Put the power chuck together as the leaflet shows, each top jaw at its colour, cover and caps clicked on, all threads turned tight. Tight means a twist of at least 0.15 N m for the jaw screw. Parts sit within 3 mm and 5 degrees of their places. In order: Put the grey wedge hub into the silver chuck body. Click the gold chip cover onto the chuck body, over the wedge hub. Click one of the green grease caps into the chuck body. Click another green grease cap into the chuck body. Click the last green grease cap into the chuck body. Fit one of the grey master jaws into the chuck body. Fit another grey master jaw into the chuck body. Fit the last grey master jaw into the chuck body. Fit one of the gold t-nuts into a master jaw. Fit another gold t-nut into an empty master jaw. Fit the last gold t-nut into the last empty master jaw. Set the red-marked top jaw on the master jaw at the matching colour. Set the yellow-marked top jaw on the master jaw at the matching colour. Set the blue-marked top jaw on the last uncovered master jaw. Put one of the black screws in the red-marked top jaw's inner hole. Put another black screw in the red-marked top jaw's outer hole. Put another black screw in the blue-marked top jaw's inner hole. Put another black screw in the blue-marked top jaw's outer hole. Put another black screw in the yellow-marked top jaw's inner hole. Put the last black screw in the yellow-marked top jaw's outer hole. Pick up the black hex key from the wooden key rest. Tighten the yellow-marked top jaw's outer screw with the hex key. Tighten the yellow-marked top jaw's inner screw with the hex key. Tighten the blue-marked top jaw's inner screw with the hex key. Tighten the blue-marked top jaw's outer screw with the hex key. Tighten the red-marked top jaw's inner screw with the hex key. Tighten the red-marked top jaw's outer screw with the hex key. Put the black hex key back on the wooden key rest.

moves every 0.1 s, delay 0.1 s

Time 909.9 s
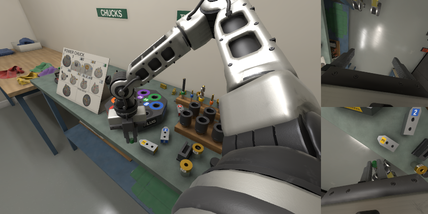C535 R475600339500600500598500519015e534504343 L410515238500600500440500420110e417480169 E447536

B556500499
B562500499
B566500499
B568500498
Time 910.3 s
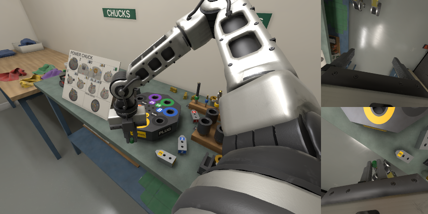C535 R475601339500600500598500519015e531504345 L410515238500600500440500420110e414480171 E447536

B569500498
B569500498
B567500499
B564500499
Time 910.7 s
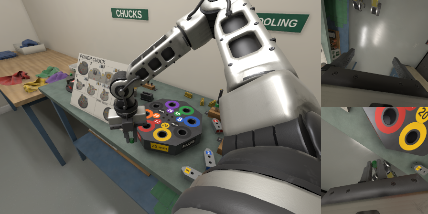C535 R475601339500600500598500519015e534504343 L410515238500600500440500420110e417480169 E447536

B560500499
B554500499
B547500499
B539500499
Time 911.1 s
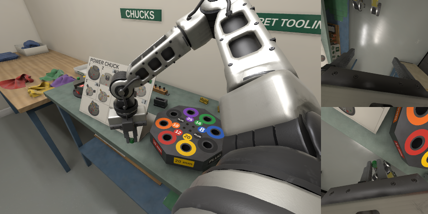C535 R476601339500600500598500519015e535504342 L410515238500600500440500420110e418480169 E447536

B530500499
B521500499
B511500500
B505500500
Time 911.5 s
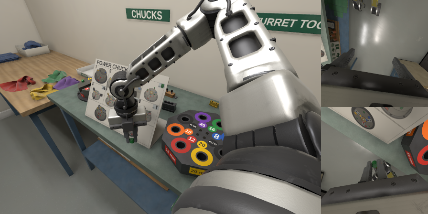C535 R476601339500600500598500519015e535504342 L410515238500600500440500420110e418480169 E447536

B508500500
B518500500
B529499500
B539499499
